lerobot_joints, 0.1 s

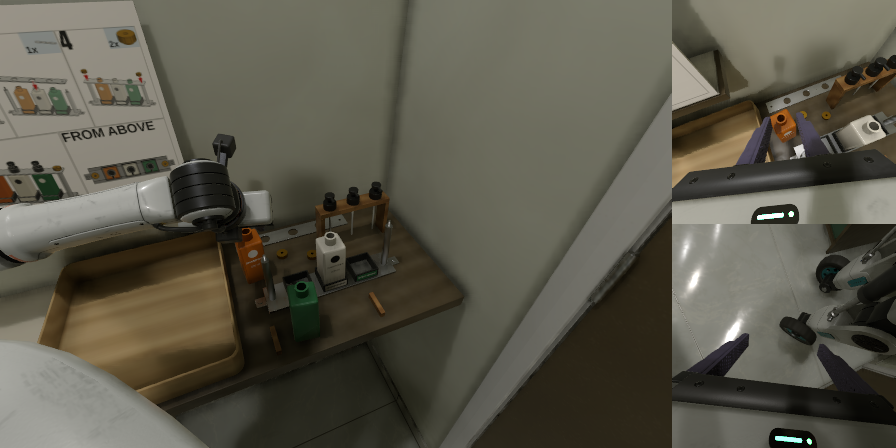R joints -48 5 28 60 -112 48 -16, -136 -317 484, 2 35 -94, 89 42 18, 128. L joints 18 73 -22 131 -146 93 82, 448 444 967, 51 43 -75, 64 -77 0, 46. Torso joints 390. Base. Head 32 40. Camera 142 45 1368, 65 41 -64, 53 -85 0
{"right_j1.pos": -48.4, "right_j2.pos": 5.1, "right_j3.pos": 27.6, "right_j4.pos": 59.6, "right_j5.pos": -111.5, "right_j6.pos": 47.7, "right_j7.pos": -15.9, "right_grip.pos": 100, "left_j1.pos": 17.7, "left_j2.pos": 72.9, "left_j3.pos": -22.5, "left_j4.pos": 131.3, "left_j5.pos": -146.4, "left_j6.pos": 93.4, "left_j7.pos": 82.0, "left_grip.pos": 36, "t1.pos": 389.6, "forward.pos": 0.0, "left.pos": 0.0, "turn_left.pos": 0.0, "pan.pos": 32.1, "tilt.pos": 40.1}

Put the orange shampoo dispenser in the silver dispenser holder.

{"right_j1.pos": -48.3, "right_j2.pos": 5.2, "right_j3.pos": 27.6, "right_j4.pos": 59.5, "right_j5.pos": -111.5, "right_j6.pos": 47.7, "right_j7.pos": -16.0, "right_grip.pos": 100, "left_j1.pos": 17.5, "left_j2.pos": 71.9, "left_j3.pos": -23.0, "left_j4.pos": 129.6, "left_j5.pos": -147.3, "left_j6.pos": 94.0, "left_j7.pos": 83.1, "left_grip.pos": 36, "t1.pos": 389.6, "forward.pos": -0.2, "left.pos": 0.0, "turn_left.pos": 0.0, "pan.pos": 32.0, "tilt.pos": 40.1}
